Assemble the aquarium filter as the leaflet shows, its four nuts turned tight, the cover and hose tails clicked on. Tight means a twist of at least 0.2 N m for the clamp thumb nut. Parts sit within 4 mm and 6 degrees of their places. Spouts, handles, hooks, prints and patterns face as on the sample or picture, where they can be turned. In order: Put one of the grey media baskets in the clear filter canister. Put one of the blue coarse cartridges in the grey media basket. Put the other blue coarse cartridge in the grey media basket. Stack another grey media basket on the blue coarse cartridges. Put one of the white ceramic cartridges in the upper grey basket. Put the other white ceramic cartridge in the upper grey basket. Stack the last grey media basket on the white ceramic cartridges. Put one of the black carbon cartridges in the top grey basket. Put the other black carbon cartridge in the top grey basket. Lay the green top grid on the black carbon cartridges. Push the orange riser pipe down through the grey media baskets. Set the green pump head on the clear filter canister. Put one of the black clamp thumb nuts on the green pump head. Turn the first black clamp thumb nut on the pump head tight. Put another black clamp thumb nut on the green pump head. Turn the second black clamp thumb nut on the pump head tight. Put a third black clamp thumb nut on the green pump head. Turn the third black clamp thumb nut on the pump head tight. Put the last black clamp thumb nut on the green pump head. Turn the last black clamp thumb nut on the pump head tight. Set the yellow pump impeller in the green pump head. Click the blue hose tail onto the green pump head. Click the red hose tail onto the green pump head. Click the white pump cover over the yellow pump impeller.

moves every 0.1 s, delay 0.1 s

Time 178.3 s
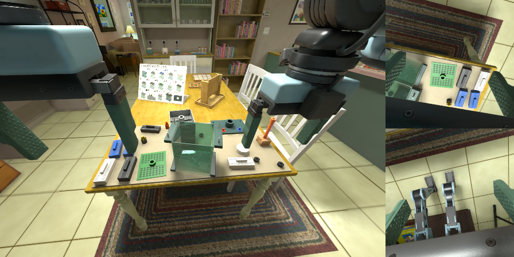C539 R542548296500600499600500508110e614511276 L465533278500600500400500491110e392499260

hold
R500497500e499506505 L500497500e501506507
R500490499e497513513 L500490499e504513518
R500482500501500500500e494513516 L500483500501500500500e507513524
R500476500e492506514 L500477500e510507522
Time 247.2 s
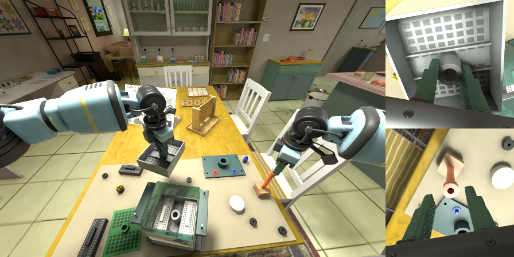C539 R580607320500600499436500423040e635544267 L473592329501600500566499425027e406536289

L518480449500551500500e498488497
L518494445500551500500e500496499
L517505444499550500500e503504502
L515515449499541500500
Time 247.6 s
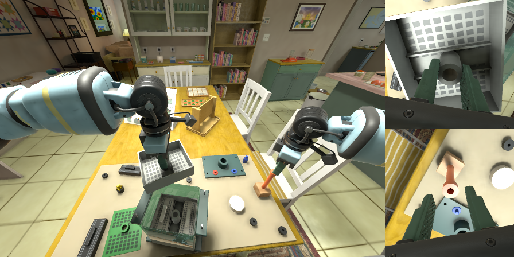C539 R580607320500600499436500423040e635544267 L479582311500600500504500400027e405531287

L513523457500530500500
L509524473500517500500
L505523487499507500500
L502514495
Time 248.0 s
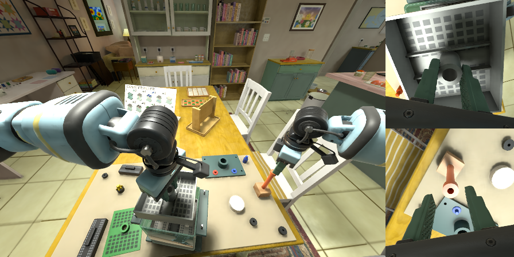C539 R580607320500600499436500423040e635544267 L485591289500600500450500414027e407535289

hold
L500500500
hold
L500501500
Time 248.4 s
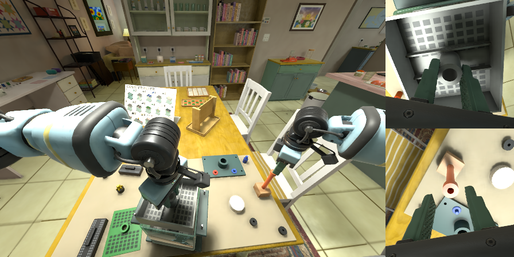C539 R580607320500600499436500423040e635544267 L486594288500600499448500414027e408537290

L500506501
L500511501500499500500
L500512500
L500510500
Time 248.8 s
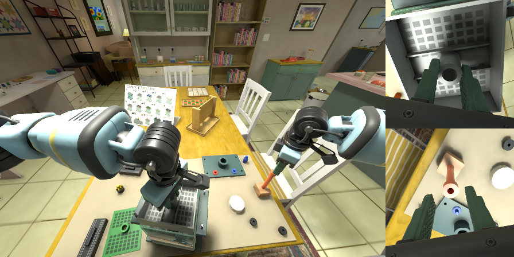C539 R580607320500600499436500423040e635544267 L486598288500600499449499414027e408539290

L500505500
hold
hold
L500509500
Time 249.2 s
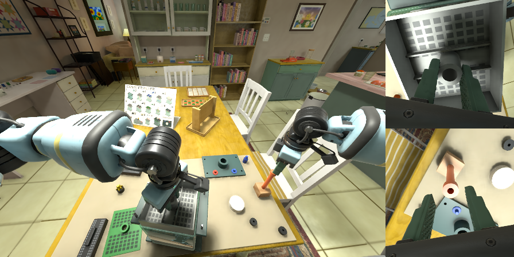C539 R580607320500600499436500423040e635544267 L486600288500600499449500414027e408541290

L501519500
L501525500500500499500
L500527500e500513500
L500527499
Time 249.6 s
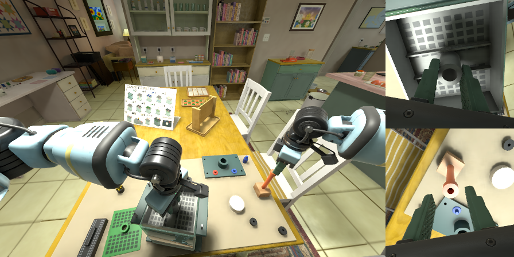C539 R580607320500600499436500423040e635544267 L486608288501600499449500414027e408545290

L500524500501501500500
L500518500
L500511500500500500500
hold
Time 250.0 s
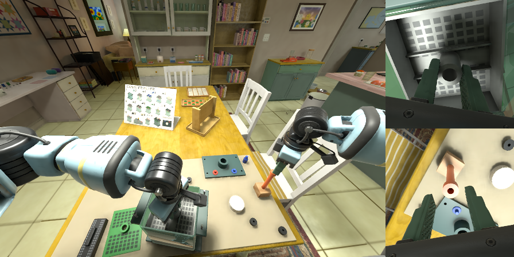C539 R580607320500600499436500423040e635544267 L486617288501600500448500414027e409550290

hold
L500500500
hold
L500501500500500500517
hold
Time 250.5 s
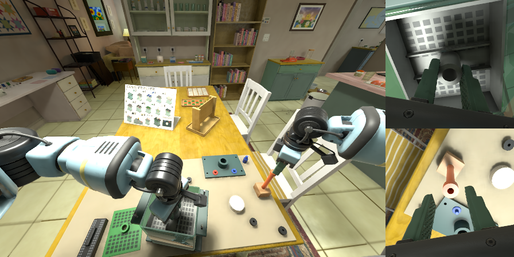C539 R580607320500600499436500423040e635544267 L486618288501600500449500414029e409551290

L500500500
hold
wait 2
L500491500
L500479501
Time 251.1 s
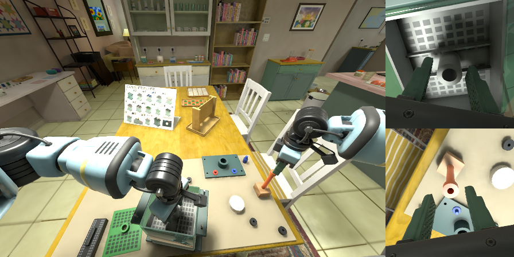C539 R580607320500600499436500423040e635544267 L486618288501600500449500414044e409551291

L497463503500497499500
L491454507500492500500
L479453518500482500500
L467460529500472500500e471475484
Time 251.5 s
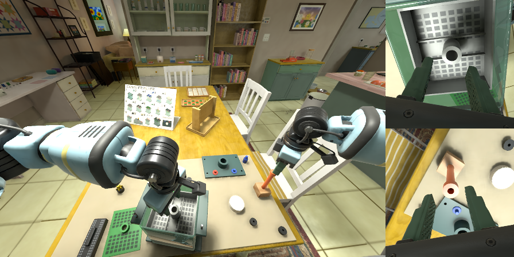C539 R580607320500600499436500423040e635544267 L484604290501600500453501412044e406543289

L457475538499465500500
L453492542499462500520
L451506544500460501500
L450515544500459501500
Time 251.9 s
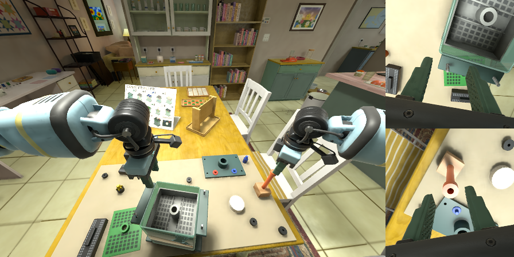C539 R580607320500600499436500423040e635544267 L468592305502600500501500400053e393537282

L452521542500460500500
L453526541500459500500e488510491
L455531540500459501500
L457534539501460501500
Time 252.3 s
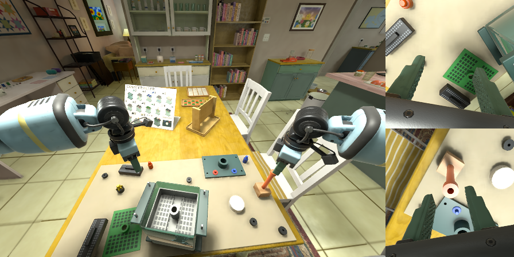C539 R580607320500600499436500423040e635544267 L447600324502600500559499419064e385542276

L459540536501461501500
L462543533501463500500
L468547529501470500500
L474549524500478501500
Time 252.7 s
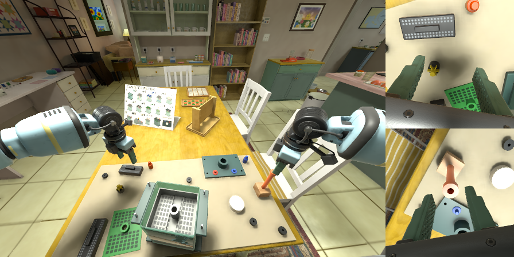C539 R580607320500600499436500423040e635544267 L428617341501600500594499467064e385550277

L484543516500487501500
L494531508
L500517503501500500500
L501506500501500500500
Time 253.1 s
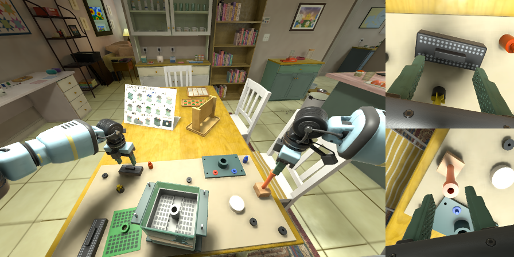C539 R580607320500600499436500423040e635544267 L420634348501600500599499489064e390559279

hold
hold
L501509500
L501517500
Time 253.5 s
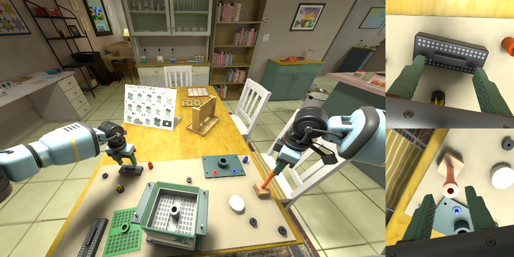C539 R580607320500600499436500423040e635544267 L421636348501600501599499489064e390560279

L501520500
L501515500
L501509499
L500503500
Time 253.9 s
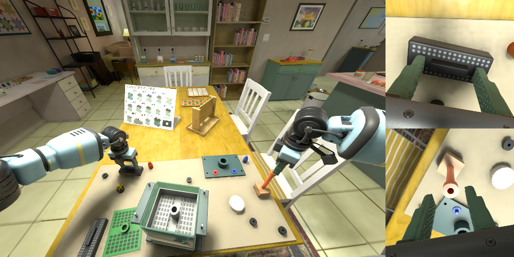C539 R580607320500600499436500423040e635544267 L421643348501600501599499489064e392564280

hold
L500499500500500500460
L500499500500500500460
L500500500500500500460
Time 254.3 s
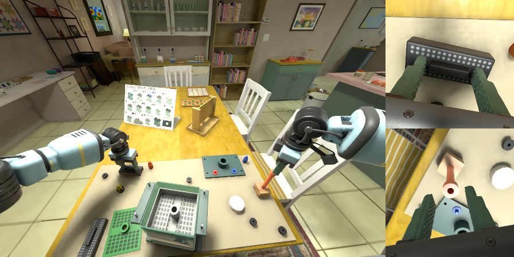C539 R580607320500600499436500423040e635544267 L421644348501600501599499489053e392564280

L500500500500500500490
L500500500500500500490
L500500500500500500490
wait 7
L501488500500501500500
L501473500500502500500e494483499
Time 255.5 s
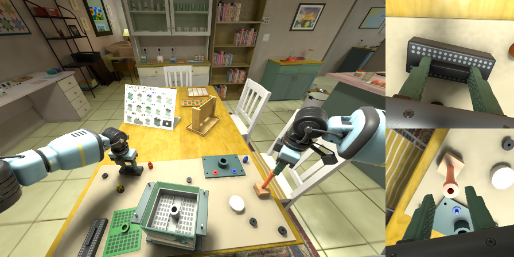C539 R580607320500600499436500423040e635544267 L421643348501600501599499488049e392564280

L504455497500505500500e490474498
L510445493500510500500e488471496
L517439487500518500500
L523440482499524500500
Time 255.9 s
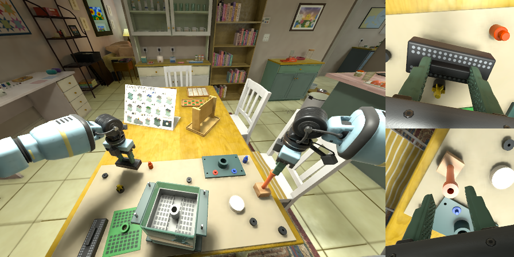C539 R580607320500600499436500423040e635544267 L424623346501600501597500477049e388554279

L531444476499528500500
L536450471499530500500
L541456468499531500500
L545461465499531499500
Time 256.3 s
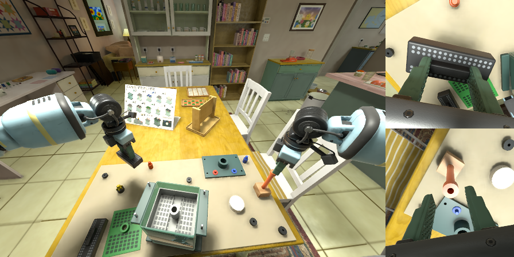C539 R580607320500600499436500423040e635544267 L437600335500600501579500439049e385543277

L548468462499530499500e509482505
L550473461499530500500
L552479460499530500500
L553484459500531500500
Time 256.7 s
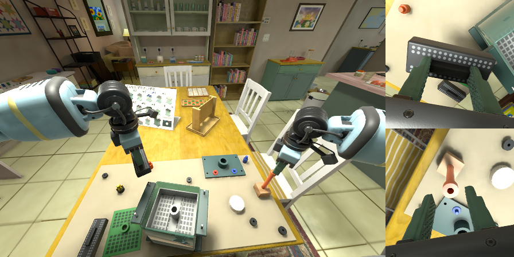C539 R580607320500600499436500423040e635544267 L458587318500600500544500410049e389535279

L553489458500530500500
L553494458499529500500
L553501459499525499500e540494518
L551508460500520499500
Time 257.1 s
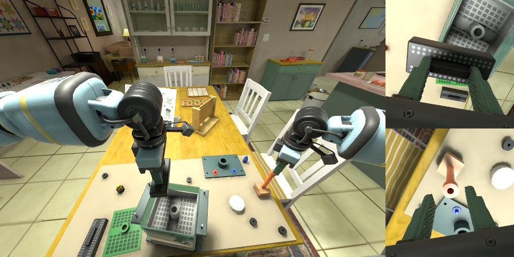C539 R580607320500600499436500423040e635544267 L481583299500600500501500400049e402532286

L539516469500512500500
L526524479500505500500
L514531490499502499500
L506534497
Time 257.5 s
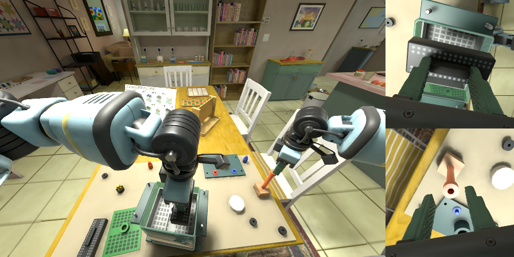C539 R580607320500600499436500423040e635544267 L495591287499600500485500401049e417533292

L503531500
L502524500
L502513500
L501504500
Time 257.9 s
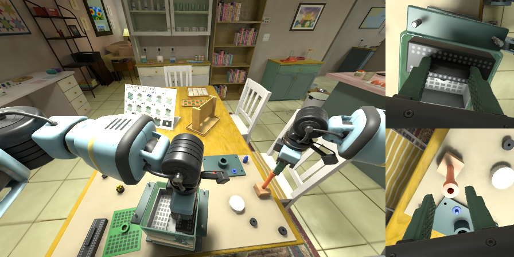C539 R580607320500600499436500423040e635544267 L497603286500600499485499401049e419541294

hold
hold
L499505500
L499509500501499500500
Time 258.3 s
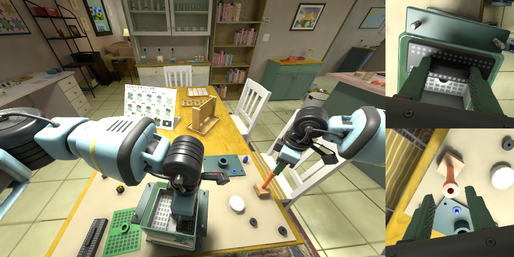C539 R580607320500600499436500423040e635544267 L497604286500600499485499401049e420542294

L500510500
L500509500
hold
L500501500
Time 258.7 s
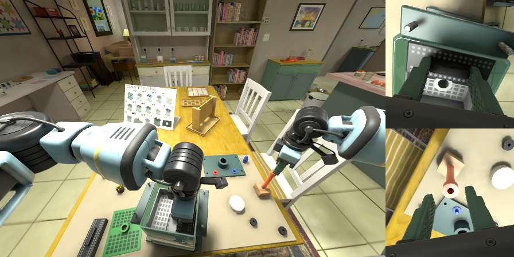C539 R580607320500600499436500423040e635544267 L497608286500600500485500401049e420544294

L500500500
hold
L500501500
L500507500500501501500
L501514500
L501516500
